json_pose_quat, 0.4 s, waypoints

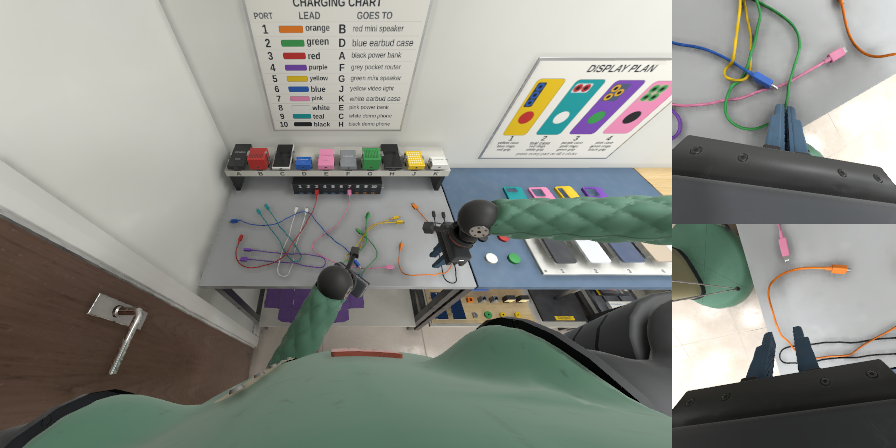R 399 -366 908, 2 14 -99, 99 -16 0, 25. L 419 -137 819, 37 -42 -83, -76 -65 0, 2. Base. Head -9 54. Camera 127 -18 1550, 57 -9 -81, -16 -99 0
{"right": {"position": [0.399, -0.366, 0.908], "rotation": [0.046, -0.761, -0.645, -0.053], "gripper": 0.025}, "left": {"position": [0.419, -0.137, 0.819], "rotation": [0.121, 0.870, -0.398, 0.266], "gripper": 0.002}, "base": [0.000, 0.000, 0.000], "head": [-0.164, 0.948]}

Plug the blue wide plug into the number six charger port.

{"left": {"gripper": 0.017}}
